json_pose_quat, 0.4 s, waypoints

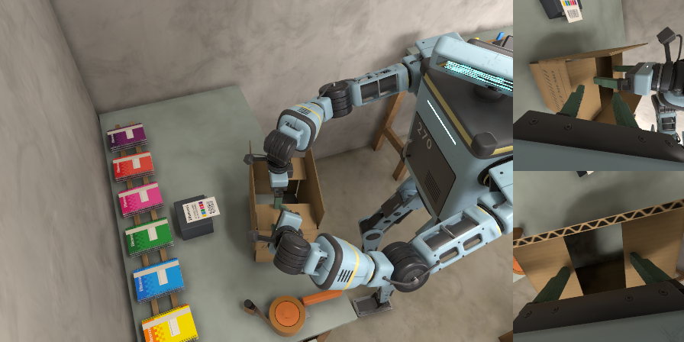R 570 -1 231, 0 -1 -100, -8 -100 1, 110. L 589 134 289, -7 -80 -59, -41 -52 75, 50. Base. Camera 770 656 1211, -13 -60 -79, -99 17 3
{"right": {"position": [0.570, -0.001, 0.231], "rotation": [0.005, 0.999, -0.042, 0.001], "gripper": 0.110}, "left": {"position": [0.589, 0.134, 0.289], "rotation": [0.446, 0.869, -0.204, 0.064], "gripper": 0.050}, "base": [0.000, 0.000, 0.000]}

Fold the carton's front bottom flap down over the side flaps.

{"right": {"position": [0.570, 0.000, 0.228], "rotation": [0.003, 0.999, -0.042, 0.001]}, "left": {"position": [0.550, 0.139, 0.319], "rotation": [0.501, 0.770, -0.368, 0.144], "gripper": 0.075}}
